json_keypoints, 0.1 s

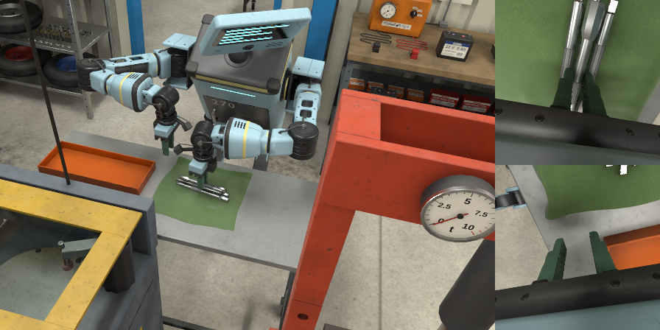R 384 -170 72, -1 0 -100, 100 0 -1, 34. L 472 -8 31, 0 0 -100, -99 13 0, 14. Base. Camera 1513 352 1072, -74 -15 -65, -26 96 8
{"right": {"points": [384.2, -170.0, 191.8, 356.7, -169.9, 72.0, 410.5, -169.8, 71.7]}, "left": {"points": [472.2, -8.2, 150.7, 455.2, -6.2, 30.8, 488.8, -10.5, 30.7]}, "base": [0.0, 0.0, 0.000]}

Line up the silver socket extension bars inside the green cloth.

{"left": {"points": [473.2, -8.2, 155.2, 463.1, -7.1, 35.2, 482.9, -9.6, 35.2]}}
